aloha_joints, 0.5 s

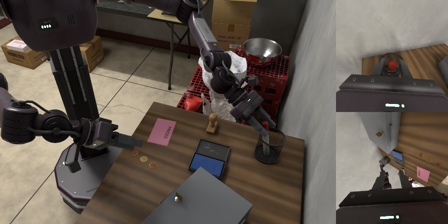R joints 59 6 -32 54 -71 -10 -30, 650 94 192, 18 83 -53, -60 -33 -73, 40. L joints 46 63 -59 77 -10 -35 -90, 700 522 120, 80 38 -47, 43 -90 0, 40. Torso joints 809. Camera 1149 -20 783, -67 29 -68, 40 92 -1
[0.804, 1.107, -1.024, 1.340, -0.169, -0.607, -1.578, 0.37, 1.031, 0.105, -0.557, 0.940, -1.232, -0.178, -0.530, 0.36, 0.809]

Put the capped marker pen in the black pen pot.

[0.824, 1.256, -0.893, 1.587, -0.533, -0.692, -1.365, 0.37, 1.031, 0.105, -0.558, 0.938, -1.231, -0.177, -0.531, 0.36, 0.809]
